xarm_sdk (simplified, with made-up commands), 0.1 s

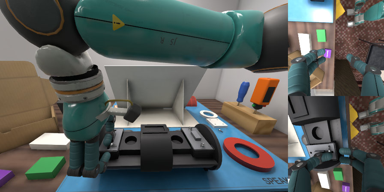R 379 43 899, 19 -4 -98, -95 23 -19, 15, tips 0 -17 130, 12 15 130, -12 15 130. L 359 260 985, 0 0 -100, -99 15 0, 53, tips 0 36 146, 12 -35 146, -12 -34 147. Base. Head -9 19. Camera 200 -15 1085, 93 -15 -32, -16 -99 0
right.set_servo_cartesian([378.7, 43.0, 898.6, -168.8, 0.4, -103.5])
right.set_gripper_position(99)
right.move_thumb(0.0, -16.6, 129.8)
right.move_index(11.5, 15.3, 130.5)
right.move_middle(-11.5, 15.2, 130.1)
left.set_servo_cartesian([359.1, 259.9, 984.6, 179.7, 0.1, -98.9])
left.set_gripper_position(358)
left.move_thumb(0.0, 35.6, 145.5)
left.move_index(11.5, -34.6, 146.3)
left.move_middle(-11.5, -34.4, 146.8)
base.move(0.0, 0.0, 0.0)
head.move(-9.4, 18.8)

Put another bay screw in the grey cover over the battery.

right.set_servo_cartesian([376.2, 40.3, 898.7, -168.8, 0.4, -103.5])
right.set_gripper_position(101)
right.move_thumb(0.0, -17.4, 129.8)
right.move_index(11.5, 14.8, 130.9)
right.move_middle(-11.5, 14.9, 130.0)
left.set_gripper_position(359)
left.move_thumb(0.0, 35.3, 145.6)
left.move_index(11.5, -34.0, 146.4)
left.move_middle(-11.5, -34.3, 146.8)
